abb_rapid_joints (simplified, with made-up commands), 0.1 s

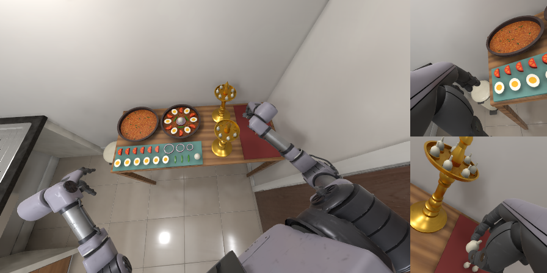R joints -8 40 108 9 -71 53, 444 -509 1059, 3 -2 -100, 79 -61 4, 4, tips 14 34 124, 22 61 125, 5 45 63, -12 42 56, -27 39 51. L joints 23 17 89 22 -79 -6, 583 361 1063, -7 -3 -100, -99 11 7, 96, tips 15 12 123, 26 -105 124, 5 -106 125, -16 -106 122, -40 -102 103. Torso joints 653. Base. Camera 210 -35 1744, 35 -24 -90, -57 -82 0
T_ROB_R: MoveAbsJ [-8.3,39.8,108.5,9.0,-70.9,53.2], v10, fine, tool0;
T_ROB_R: g_MoveTo 3.7;
T_ROB_R: Set_thumb [14.3,33.9,123.6];
T_ROB_R: Set_index [21.7,60.9,125.3];
T_ROB_R: Set_middle [5.0,44.5,63.3];
T_ROB_R: Set_ring [-11.7,42.0,56.4];
T_ROB_R: Set_little [-27.5,39.0,51.5];
T_ROB_L: MoveAbsJ [22.7,16.6,88.8,22.2,-78.8,-5.6], v10, fine, tool0;
T_ROB_L: g_MoveTo 96.0;
T_ROB_L: Set_thumb [15.0,12.0,123.1];
T_ROB_L: Set_index [25.9,-105.4,124.4];
T_ROB_L: Set_middle [5.0,-106.2,125.3];
T_ROB_L: Set_ring [-16.1,-106.3,121.7];
T_ROB_L: Set_little [-39.7,-102.0,103.2];
Set_torso [652.9];
Set_base [0.0,0.0,0.0];

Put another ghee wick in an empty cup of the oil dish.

T_ROB_R: MoveAbsJ [-7.9,38.2,119.9,9.2,-81.3,51.0], v500, fine, tool0;
T_ROB_R: g_MoveTo 0.0;
T_ROB_R: Set_thumb [16.7,43.7,120.7];
T_ROB_R: Set_index [20.7,50.8,122.1];
T_ROB_R: Set_middle [5.0,44.7,62.9];
T_ROB_R: Set_ring [-11.6,42.2,56.2];
T_ROB_R: Set_little [-27.3,39.2,51.0];
T_ROB_L: MoveAbsJ [22.7,16.6,88.9,22.2,-78.8,-5.6], v10, fine, tool0;
T_ROB_L: Set_thumb [15.0,11.9,123.1];
Set_base [-0.3,0.1,0.0];
